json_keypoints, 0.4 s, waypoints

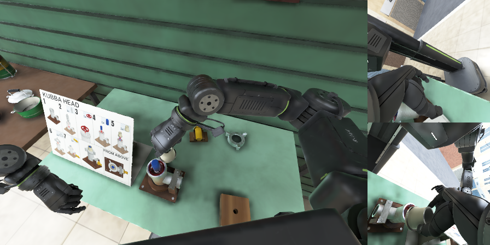R 331 15 248, 21 17 -96, -56 83 2, 24, tips 12 11 104, 12 57 105, 6 37 54, -8 35 48, -18 33 44. L 267 296 134, 17 -28 -95, 85 53 0, 41, tips 12 -3 104, 13 -75 105, 5 -37 62, -8 -34 55, -18 -33 50. Base. Head -8 52. Camera 128 -10 628, 61 -9 -79, -14 -99 0
{"right": {"points": [306.0, -5.1, 363.7, 343.5, -3.3, 247.7, 318.9, 32.8, 248.5], "thumb": [12.3, 10.7, 104.2], "index": [12.3, 56.6, 105.0], "middle": [5.8, 37.2, 53.6], "ring": [-8.5, 34.8, 48.1], "little": [-17.8, 33.4, 43.7]}, "left": {"points": [246.9, 329.0, 248.0, 292.8, 312.2, 134.3, 241.3, 279.8, 134.6], "thumb": [12.4, -2.5, 104.1], "index": [12.6, -75.4, 105.2], "middle": [5.3, -36.5, 62.1], "ring": [-8.2, -33.7, 55.3], "little": [-18.0, -32.8, 49.9]}, "base": [0.0, 0.0, 0.000], "head": [-0.143, 0.902]}

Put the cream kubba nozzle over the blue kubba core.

{"right": {"points": [295.9, 40.1, 323.1, 331.5, 48.2, 207.9, 315.7, 72.4, 208.3], "thumb": [12.9, 25.2, 102.3], "index": [14.3, 42.6, 101.0], "middle": [5.8, 37.3, 53.6], "ring": [-8.5, 34.5, 48.3], "little": [-17.4, 33.4, 43.7]}, "left": {"points": [246.7, 328.8, 248.1, 293.1, 312.3, 134.5, 241.2, 279.7, 134.5], "thumb": [13.2, -2.7, 104.1], "index": [12.8, -76.4, 105.6], "middle": [5.3, -36.5, 61.6], "ring": [-8.2, -33.6, 55.3], "little": [-17.3, -32.7, 48.9]}, "base": [0.2, -0.3, 0.000], "head": [-0.136, 0.900]}
